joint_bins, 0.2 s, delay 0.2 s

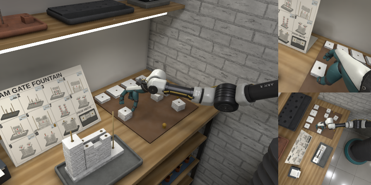R joints 34 34 53 25 -49 37, 587 -563 876, 28 25 -93, 66 -75 0, 67, tips 15 6 124, 23 88 125, 6 88 125, -10 40 66, -21 39 60. Torso joints 390. Base. Camera 631 341 1575, -9 -82 -56, -100 7 6

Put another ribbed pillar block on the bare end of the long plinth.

129 127 124 128 130 127 178 128 128 128 128 128 128 128 128 128 128 128 128 128 128 128 128 128 128 128
